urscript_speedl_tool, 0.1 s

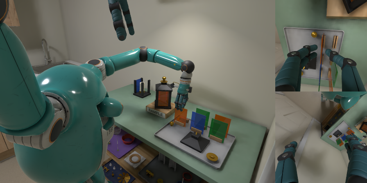R -31 11 406, 25 97 0, 2 0 100, 126, tips 0 -75 146, 12 74 147, -12 74 147. L 252 434 811, -5 100 -5, 67 7 74, 21, tips 0 20 146, 12 -18 147, -12 -18 147. Base. Camera 561, 0 38 92, 100 0 0

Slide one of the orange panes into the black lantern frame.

speedl(in_tool([0.000, 0.000, 0.000, 0.00, 0.00, 0.00]), a=5) # right
rq_move(0) # right
set_thumb([0.000, 0.000, 0.000]) # right
set_index([0.000, 0.000, 0.000]) # right
set_middle([0.000, 0.000, 0.000]) # right
speedl(in_tool([0.005, -0.003, 0.016, 0.00, 0.00, 0.00]), a=5) # left
rq_move(234) # left
set_thumb([0.000, -0.010, 0.000]) # left
set_index([0.000, 0.016, 0.000]) # left
set_middle([0.000, 0.013, 0.000]) # left
set_base([0.000, 0.000, 0.00])
